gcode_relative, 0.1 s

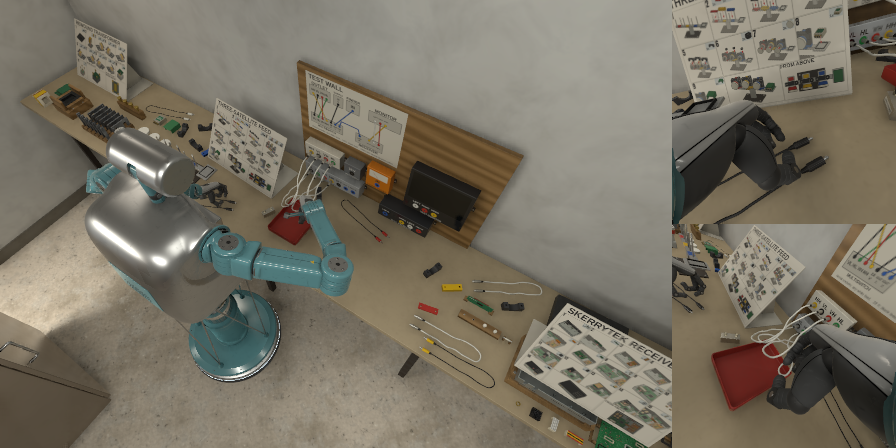R 407 -200 181, -14 22 -97, 85 53 0, 10, tips 18 29 106, 18 65 108, 6 43 74. L 360 204 25, 14 -44 -89, -95 -32 1, 10, tips 18 -29 106, 18 -65 108, 7 -43 74. Base. Camera -208 -765 1418, 45 29 -84, 55 -83 1

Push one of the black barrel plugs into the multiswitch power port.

T1 G91 G1 X0.0 Y0.0 Z0.0 A0.0 B0.0 C0.0 S10.3
T2 G91 G1 X5.5 Y-3.9 Z-6.2 A0.0 B0.0 C0.0 S10.4
